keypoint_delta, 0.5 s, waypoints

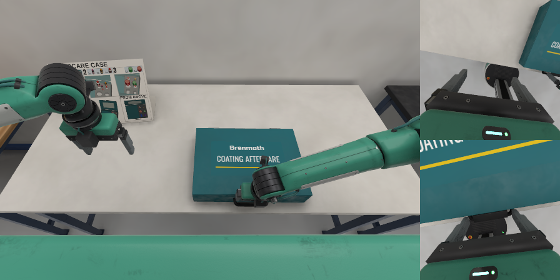R 154 696 240, 0 99 15, 100 0 -1, 100. L -272 452 289, 0 100 0, 100 0 1, 105. Base. Head 0 54. Camera 787, 0 82 58, 100 0 0

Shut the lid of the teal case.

R500444497500501498500501496 L500500500 B500500500
